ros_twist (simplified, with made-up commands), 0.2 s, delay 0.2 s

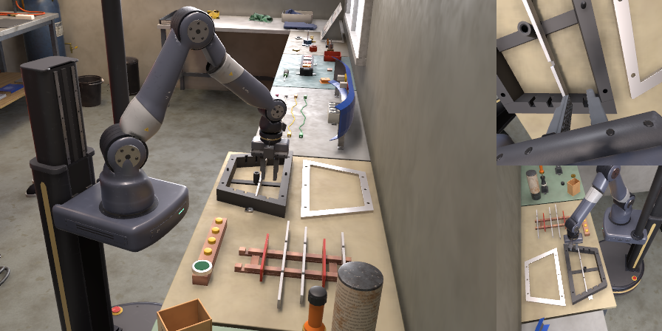R 355 323 881, 0 0 -100, 96 27 0, 26. Camera 864 -978 1579, -37 82 -43, 91 42 2

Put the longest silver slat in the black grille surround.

twist: {linear: {x: 0.118, y: -0.206, z: -0.001}, angular: {x: -0.02, y: -0.03, z: 0.00}}
gripper: {position: 0.026}
